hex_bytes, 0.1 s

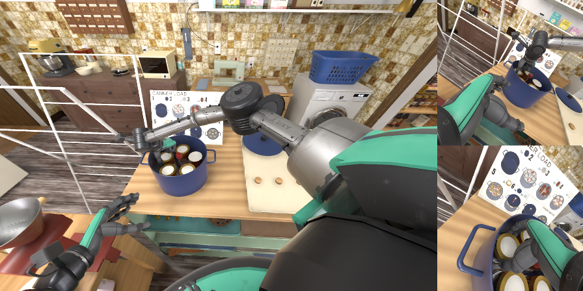R -240 494 455, -4 100 1, 18 0 98, 61, tips 16 10 125, 23 86 125, 6 87 125, -10 43 56, -22 41 51. L -228 431 183, 69 48 55, 62 -1 -78, 91, tips 15 6 124, 21 -100 125, 4 -100 125, -13 -100 121, -27 -96 106. Base. Head -32 42. Camera 600, 0 68 73, 100 -1 0

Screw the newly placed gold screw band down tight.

7FF7FC7FA8008008007DE7F978580D8078408008008408078008008008008008008008008008008008000EA800800800800800800800800800800800800800800800800800800800800
